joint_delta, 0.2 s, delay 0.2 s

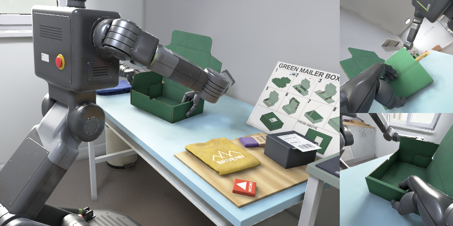R joints 61 29 -65 60 111 -88 -61, 448 -130 786, -47 6 -88, -4 100 9, 6, tips 15 35 124, 21 56 124, 4 58 123, -12 54 121, -28 61 109. L joints 31 33 -17 72 120 -88 -88, 455 178 840, -1 -72 -69, 2 69 -72, 58, tips 15 -10 124, 21 -82 125, 4 -84 125, -12 -85 122, -27 -87 110. Torso joints 262. Base. Camera -557 -943 1253, 70 63 -34, 68 -73 4

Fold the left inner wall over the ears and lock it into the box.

R494475492437513468493494t501512497i500496499m500499500r500499499l501500500 L487457502513508525503503t500501500i500496500m500499500r500500500l500500500 T499 B500500501
